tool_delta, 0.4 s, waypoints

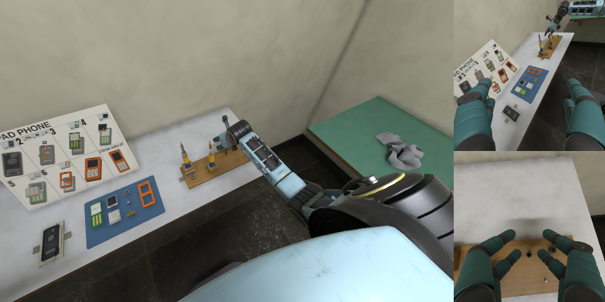R -7 619 531, -23 83 52, 92 0 40, 41, tips 19 -29 131, 19 28 131, -19 21 131, -19 -21 131. L -449 337 -13, 28 55 79, 83 27 -49, 112, tips 19 66 131, 19 -66 131, -19 -66 131, -19 66 131. Base. Head -28 52. Camera 703, 0 79 61, 100 0 0

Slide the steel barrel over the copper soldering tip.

R481500526500500500499t500500500i500500500m500500500r500500500 L500500500500500500500 B500500500
